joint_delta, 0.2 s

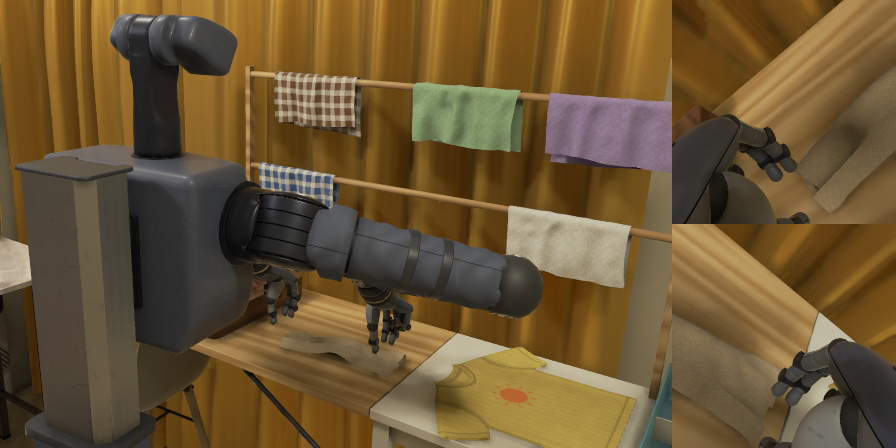R joints 64 66 -91 134 27 -74 86, 431 -233 76, 0 0 -100, 99 -11 0, 36, tips 15 21 124, 24 72 125, 6 73 125, -10 40 66, -21 39 60. L joints 56 25 -82 121 23 -94 80, 438 14 76, 0 0 -100, -99 11 0, 36, tips 15 -22 124, 24 -72 125, 6 -72 125, -10 -40 66, -22 -39 60. Torso joints 702. Base. Camera -715 -689 680, 86 43 -28, 46 -89 4

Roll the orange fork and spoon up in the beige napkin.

R507493505471520525469498t500500500i500500500m500499500r500500500l500500500 L500491507478505501501493t500495500i499503500m500502500r500500499l500500500 B500500500
